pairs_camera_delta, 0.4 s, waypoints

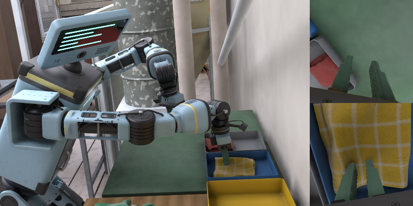R 269 218 1495, 20 93 30, -3 31 -95, 15. L 87 78 1617, 22 93 29, -63 -9 77, 28. Base. Camera 720, -9 -95 -30

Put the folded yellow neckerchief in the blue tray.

R: position x=-34 y=-54 z=-23 rotation rx=+0.1 ry=+0.8 rz=+0.2 grip=+41 | L: position x=+0 y=+0 z=+0 | base forward=+0 left=+0 turn_left=+0.0
